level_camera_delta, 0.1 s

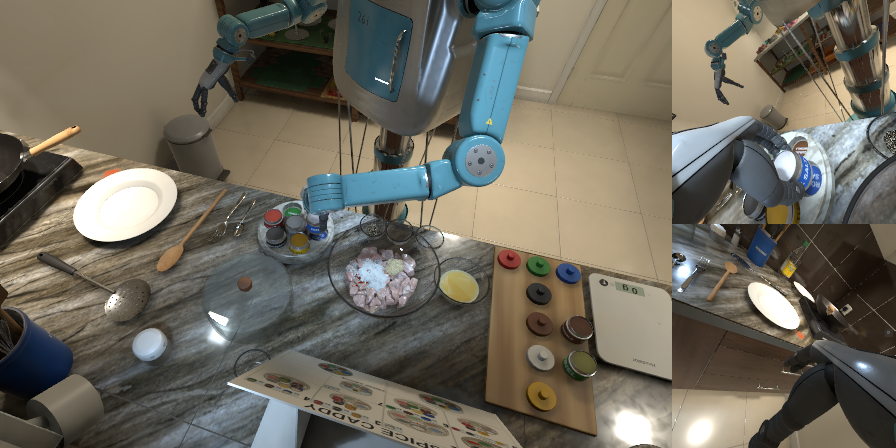R -372 693 1041, 0 100 0, -79 0 -61, 96, tips 15 -12 123, 21 106 124, 4 106 125. L -50 715 596, 0 100 0, 40 0 -92, 43, tips 15 -19 124, 24 -77 126, 6 -78 125. Base. Camera 796, -1 78 63, 100 1 0

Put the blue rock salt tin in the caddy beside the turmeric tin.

R500500500 L501522499500500500486t502485497i499508499m500508498 B500500500
